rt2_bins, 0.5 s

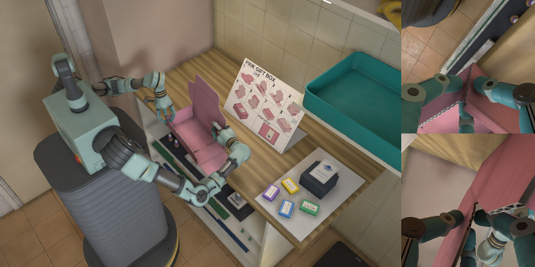R 556 -134 902, 19 96 -21, -96 23 16, 14, tips 0 -15 146, 13 8 146, -13 7 147. L 429 100 855, -2 -21 -98, 38 90 -20, 17, tips 0 16 146, 14 -7 146, -13 -10 146. Base. Camera -184 -1024 2191, 38 53 -76, 77 -63 -5

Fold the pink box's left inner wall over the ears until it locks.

0 129 128 122 128 128 130 252 128 126 128 124 125 128 133 125 128 128 128 128 128 128 128 230 128 128 128 128 128 128 128 127 129 128 128 128
